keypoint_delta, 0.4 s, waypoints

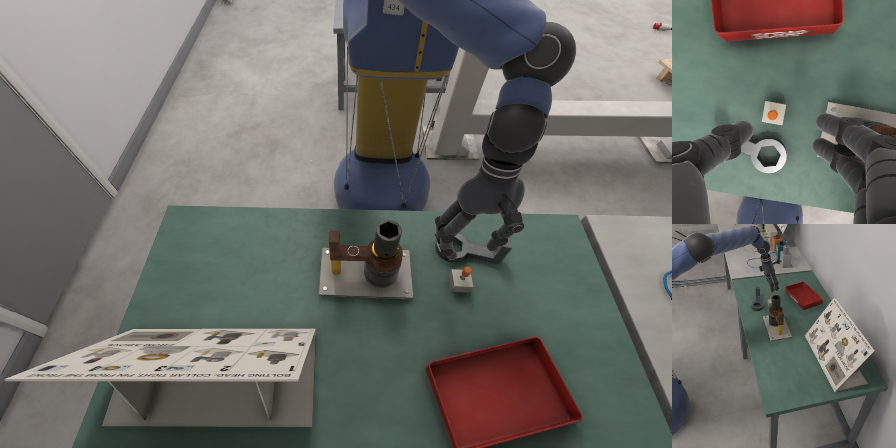R 263 607 353, 1 98 -20, -100 -1 -7, 67, tips 0 -46 176, 15 44 178, -15 44 178. Base. Camera 1634, -2 83 56, 100 2 0

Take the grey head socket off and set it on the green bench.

R375437569536459432532465402t500499500i500501500m500500500 B500500500
